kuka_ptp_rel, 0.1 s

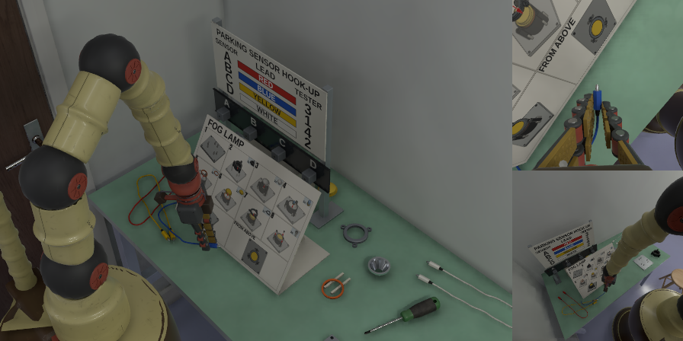R joints -22 5 46 113 -27 12 98, 409 126 81, 11 -6 -99, -76 -64 -5, 11. Torso joints 280. Camera -228 -933 1496, 44 57 -69, 77 -64 -4

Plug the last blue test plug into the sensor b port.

PTP_REL {A1 -1.56, A2 -0.74, A3 -2.89, A4 1.06, A5 3.40, A6 1.48, A7 -4.27}
GRIP(0.3)
